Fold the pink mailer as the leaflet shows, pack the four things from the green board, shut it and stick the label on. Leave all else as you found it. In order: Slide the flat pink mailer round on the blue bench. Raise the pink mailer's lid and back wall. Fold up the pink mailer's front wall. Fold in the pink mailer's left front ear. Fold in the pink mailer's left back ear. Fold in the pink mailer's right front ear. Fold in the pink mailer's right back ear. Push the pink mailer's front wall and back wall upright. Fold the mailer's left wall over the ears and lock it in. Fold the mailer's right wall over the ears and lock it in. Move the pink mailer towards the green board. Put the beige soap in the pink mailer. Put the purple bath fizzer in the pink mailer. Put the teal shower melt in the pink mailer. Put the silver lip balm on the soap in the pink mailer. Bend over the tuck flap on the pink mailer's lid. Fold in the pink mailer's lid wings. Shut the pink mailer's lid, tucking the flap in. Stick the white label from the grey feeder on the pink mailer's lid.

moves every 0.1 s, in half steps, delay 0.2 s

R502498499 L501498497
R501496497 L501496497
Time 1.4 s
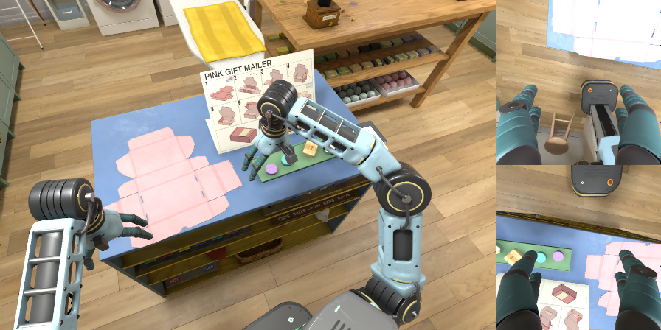C556 R518654356500600500414500449112t519434631i519566631m481566631r481434631e581621317 L429655299500600500586500551112t519566631i519434631m481434631r481566631e443624227

R501490497e496492501 L501490497e499492504
R501480497e498482501 L502480499e499480504
R502468499e499468503 L502466499e499466503
R504456499e499456503 L502454499e499454503
R504444499e496448501 L501442497e501446504
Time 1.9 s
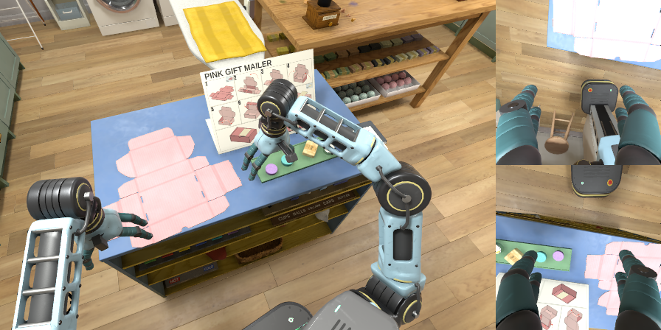C556 R518653356500600500414500449112t519434631i519566631m481566631r481434631e580620317 L429654299500600500586500551112t519566631i519434631m481434631r481566631e443623227

R503432497e494444500 L501432497e502442506
R501428497e491442499 L501428497e504440507
R501432497e492442501 L504432499e502440506
R502436499e494442502 L504438499e501440504
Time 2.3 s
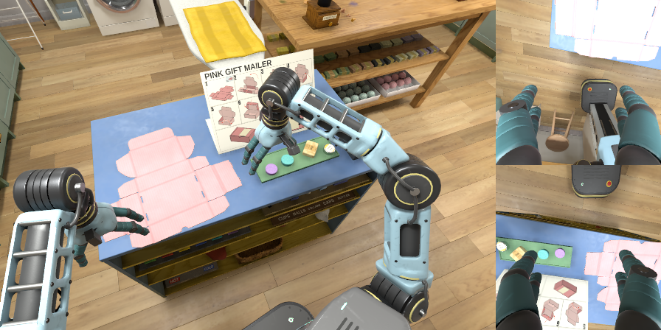C556 R518644356500600500414500449112t519434631i519566631m481566631r481434631e580610317 L429645299500600500586500551112t519566631i519434631m481434631r481566631e443613227

R502440499e496442501 L502440499e499442504
R502440499e496442501 L502440499e501442504
R501438497e496442501 L502438499e501442504
R501440497e498442501 L501440497e501442504
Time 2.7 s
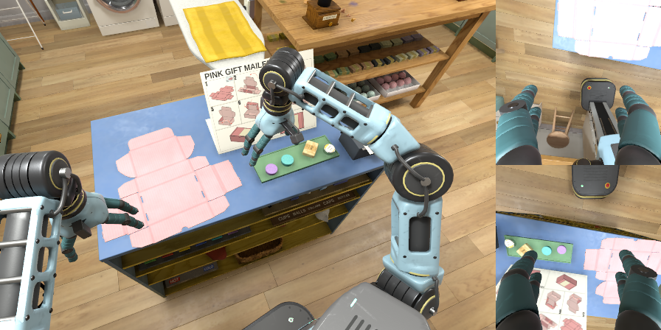C556 R518635356500600500414500449112t519434631i519566631m481566631r481434631e580603317 L429636299500600500586500551112t519566631i519434631m481434631r481566631e443606227

R501440497e496442501 L501438497e501442504
R501442497e498444501 L501440497e499442503
R502440499e496442501 L502438499e499442504
R502438499e496442501 L504438499e499440504
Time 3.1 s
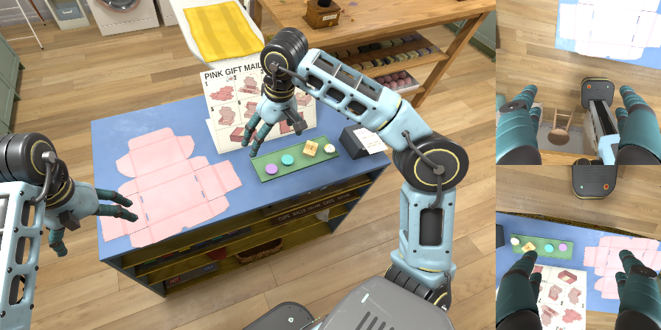C556 R518626356500600500414500449112t519434631i519566631m481566631r481434631e580594316 L429627299500600500586500551112t519566631i519434631m481434631r481566631e443597227

R504440499e499442503 L504440499e499440503
R503440497e499442503 L503440497e501440502
R503440497e499442503 L501440497e501442502
R501440497e496442501 L501440497e501442504
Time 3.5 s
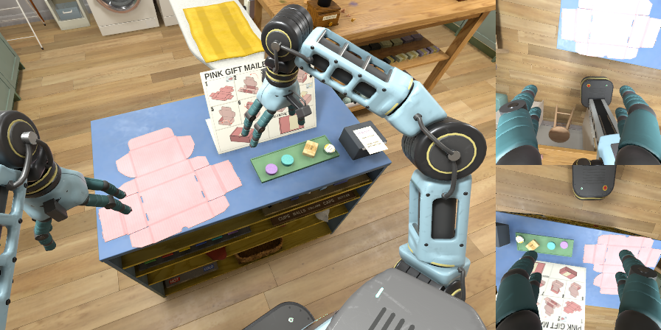C556 R518616356500600500414500449112t519434631i519566631m481566631r481434631e580583317 L429617299500600500586500551112t519566631i519434631m481434631r481566631e443585227

R502442499e496442501 L502442499e499442504
R502442499e496442501 L502442499e499442504
R502438499e496442501 L502438499e499442504
R503438497e496442501 L503438497e501440504
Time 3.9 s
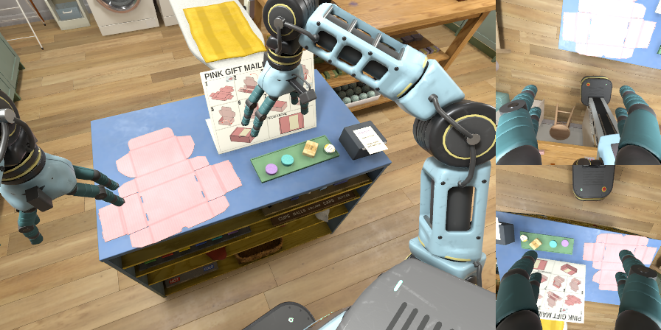C556 R518608356500600500414500449112t519434631i519566631m481566631r481434631e580576316 L429609299500600500586500551112t519566631i519434631m481434631r481566631e443578227

R503440497e496444501 L503440497e501442502
R503442497e499444503 L503442497e501444502
R501448497e499444503 L502448499e499444503
R502456499e503446503 L502456499e496446499
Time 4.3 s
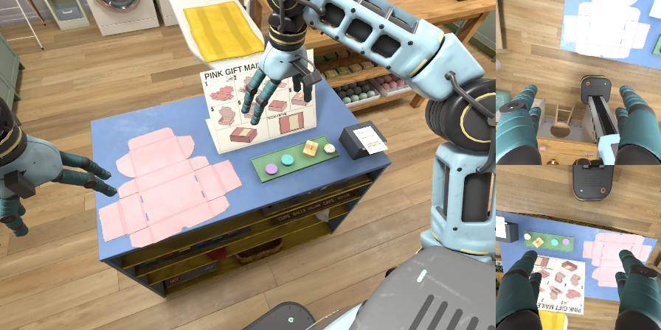C556 R518597356500600500414500449112t519434631i519566631m481566631r481434631e580565316 L429598299500600500586500551112t519566631i519434631m481434631r481566631e443567227

R502468499e501458504 L502468499e496458501
L501478497
R503490497
hold
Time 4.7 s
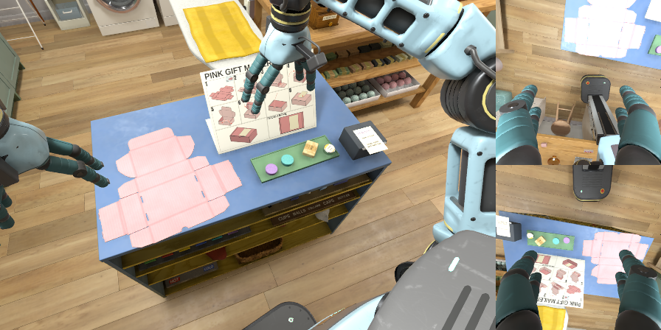C556 R518591356500600500414500449112t519434631i519566631m481566631r481434631e580558317 L429592299500600500586500551112t519566631i519434631m481434631r481566631e443561227

hold
hold
hold
B502504498
B505511495
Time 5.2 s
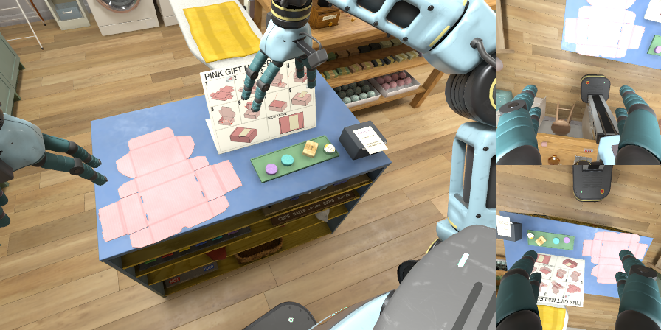C556 R518590356500600500414500449112t519434631i519566631m481566631r481434631e581557317 L429591299500600500586500551112t519566631i519434631m481434631r481566631e443559227

R499498498 L499500498 B509521491
B514530487
B519540483
B522547480
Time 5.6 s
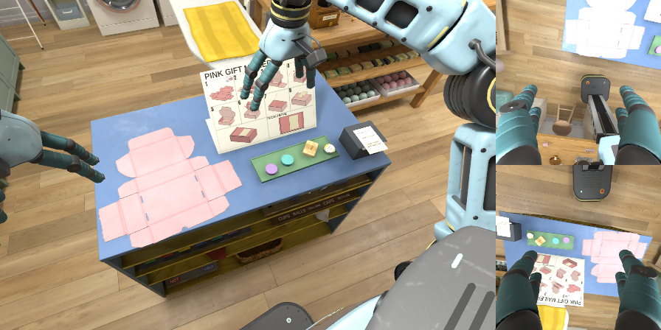C556 R516590356500600500413500451112t519434631i519566631m481566631r481434631e574557315 L426591300500600500587501550112t519566631i519434631m481434631r481566631e435560229

B525554478
B528558475
B530562473
B531564472
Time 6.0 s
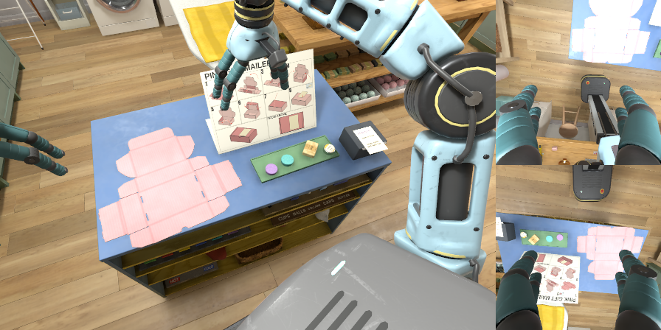C556 R500590355500600500410500456112t519434631i519566631m481566631r481434631e556557311 L407591305500600500590500545112t519566631i519434631m481434631r481566631e412559234

B531565472
B530564472
B529562474
B527558475
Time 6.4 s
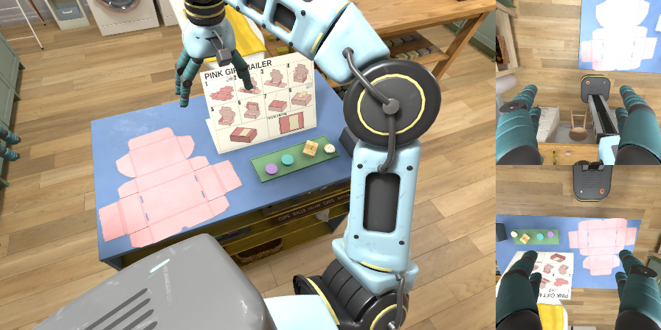C556 R483590356500600500408500462112t519434631i519566631m481566631r481434631e539557309 L387591313500600500592500538112t519566631i519434631m481434631r481566631e390559240

B525553477
B522546480
B518539484
B514530487
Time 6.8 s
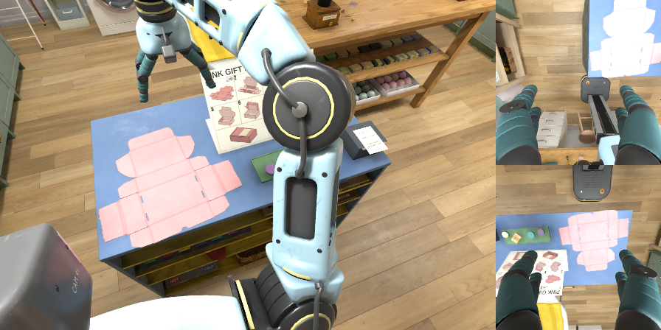C556 R465590358500600500405500469112t519434631i519566631m481566631r481434631e519557307 L366591322500600500595500531112t519566631i519434631m481434631r481566631e365559249

B510521491
B505511495
hold
hold
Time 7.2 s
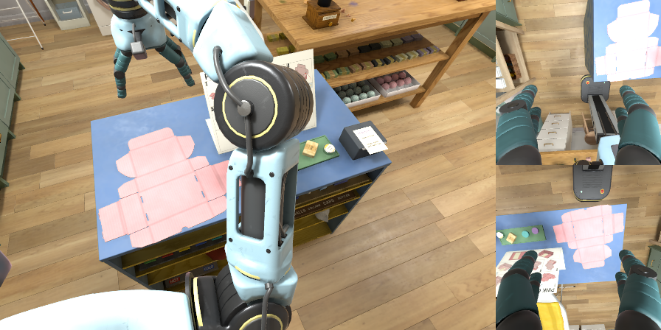C556 R456590360500600500404500473112t519434631i519566631m481566631r481434631e508557306 L356591328500600500596500528112t519566631i519434631m481434631r481566631e351559255

hold
hold
hold
hold
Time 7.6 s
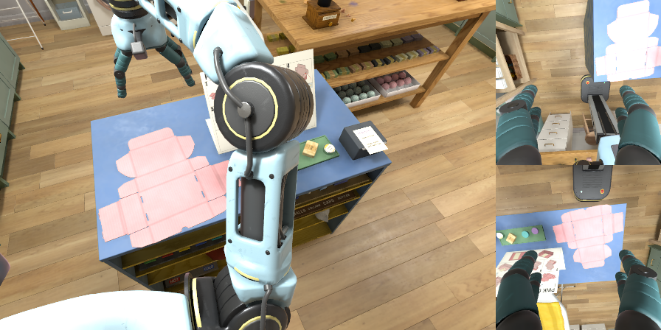C556 R457590360500600500404500473112t519434631i519566631m481566631r481434631e507557306 L356591328500600500596500527112t519566631i519434631m481434631r481566631e350559255

R495504497499496503500
R485512494497486511500
R464526493493470523500e506512513
R439540488492452539500e512516517
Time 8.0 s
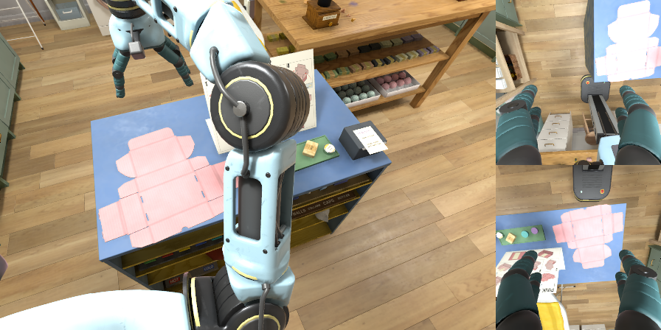C556 R456590360500600500404500473112t519434631i519566631m481566631r481434631e507557306 L355591328500600500596500527112t519566631i519434631m481434631r481566631e350559255

R412550483490438554500e516520522
R390552473492426572500e523526526
R371546465496422590500e531534532
R360534458503424606500e537542534
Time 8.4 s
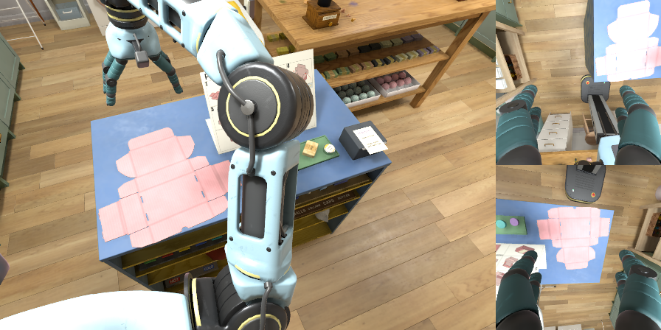C556 R445597358481598492416480450112t519434631i519566631m481566631r481434631e509560309 L356591328500600500596500527112t519566631i519434631m481434631r481566631e350559255

R359516460512434620500e542548537
R364496471521450628500e548554537
R381482491530476629500e552560538
R405480519537504620500e555566534
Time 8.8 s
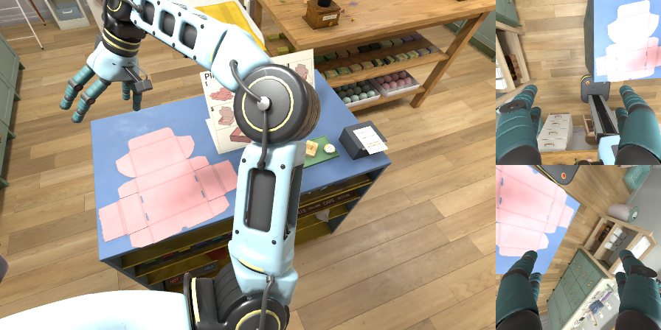C556 R426602353445580478456450426112t519434631i519566631m481566631r481434631e513564313 L356591328500600500596500527112t519566631i519434631m481434631r481566631e350560255

R438494548543532604500e559570531
R473524572544556576500e559572527
R509568585541572541500e559572521
R541618579535578503500e559572514
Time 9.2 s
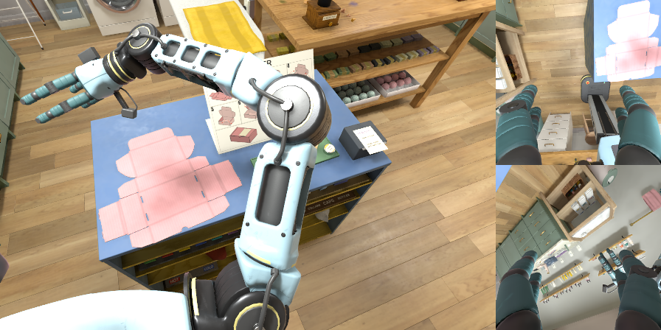C556 R407598353408535482497449414112t519434631i519566631m481566631r481434631e520573318 L356591328500600500596500527112t519566631i519434631m481434631r481566631e350559255

R571660561527572468500e558572508
R598682537520560439500e561564499
R618688508512542420500e561560493
R629682475505522412500e556550486
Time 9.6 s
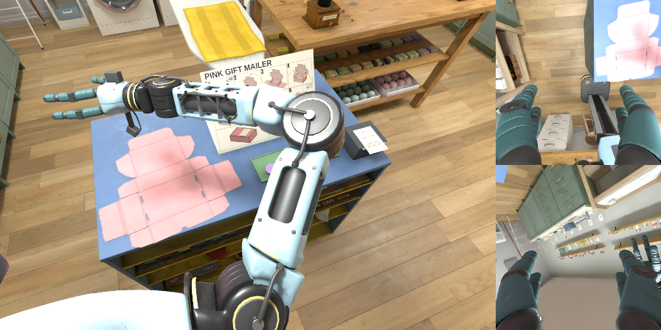C556 R412614368407523528466468412112t519434631i519566631m481566631r481434631e532586321 L356591328500600500596500527112t519566631i519434631m481434631r481566631e350559255

R628670441495504409500e551542483
R622652416488486413500e544536481
R609626403483476421500e539532483
R595602399481470435500e532526483
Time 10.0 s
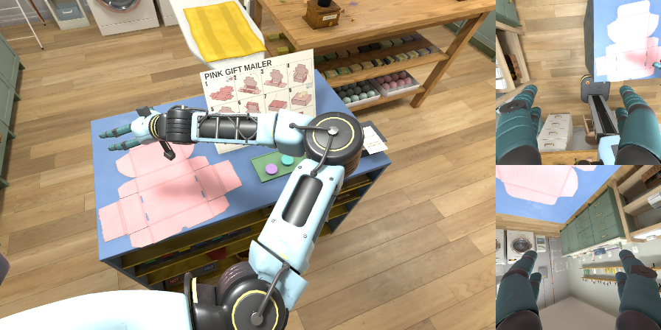C556 R431642366429558541445491417112t519434631i519566631m481566631r481434631e541594318 L356591328500600500596500527112t519566631i519434631m481434631r481566631e350559255

R577576407481468447500e523522488
R558554426483472461500
R538532450487480475500
R520516470
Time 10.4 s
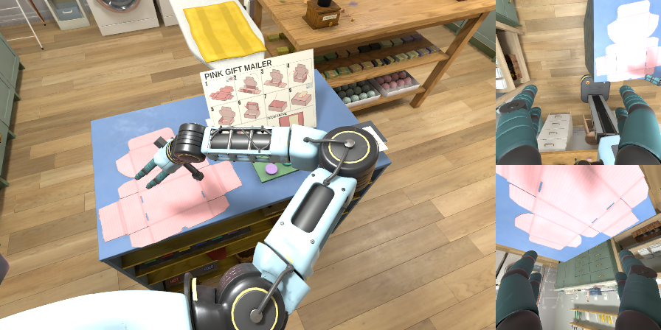C556 R445658353447580528454500411112t519434631i519566631m481566631r481434631e546597316 L356591328500600500596500527112t519566631i519434631m481434631r481566631e350559255

hold
hold
hold
hold
